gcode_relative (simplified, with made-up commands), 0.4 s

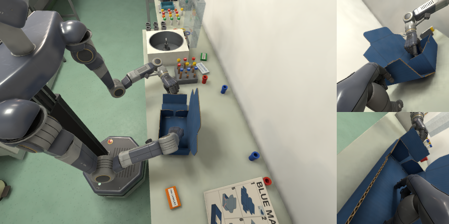R 511 -44 15, 22 0 -98, 4 100 1, 63, tips 13 -6 124, 14 97 126, 6 45 63, -10 43 56, -22 42 51. L 490 229 55, 33 -50 -80, -43 67 -60, 29, tips 15 -16 124, 15 -77 126, 6 -44 75, -10 -41 66, -22 -39 60. Base. Camera 487 -425 838, -2 57 -82, 100 3 0

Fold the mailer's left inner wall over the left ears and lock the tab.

T1 G91 G1 X0.0 Y0.0 Z0.0 A0.0 B0.0 C0.0 S47.7
T2 G91 G1 X3.7 Y-56.9 Z22.0 A-9.1 B-5.6 C0.5 S28.7
